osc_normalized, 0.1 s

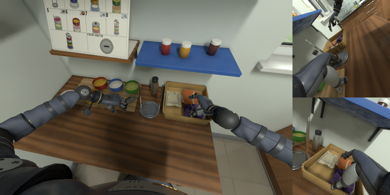R 516 -194 157, 25 29 -92, 96 3 27, 93, tips 15 -6 124, 24 101 126, 6 102 125, -10 40 66, -21 39 60. L 458 218 113, 6 -17 -98, -29 94 -18, 40, tips 15 -20 125, 21 -75 125, 4 -75 125, -13 -75 122, -28 -77 109. Base. Head 8 52. Camera 125 11 698, 61 9 -79, 14 -99 0

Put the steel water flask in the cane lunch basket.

[0.032, 0.022, 0.009, 0.077, 0.022, -0.002, -0.82, 0.006, 0.014, 0.007, 0.000, 0.007, 0.000, 0.000, 0.006, 0.001, 0.000, 0.000, 0.000, 0.000, 0.006, -0.007, 0.000, 0.000, 0.000, 0.000, 0.000, 0.000, 0.16, 0.000, 0.000, 0.000, 0.000, 0.000, 0.000, 0.000, 0.000, 0.000, 0.000, 0.000, 0.000, 0.000, 0.000, 0.000, 0.000, 0.000, 0.000, 0.000, 0.000]
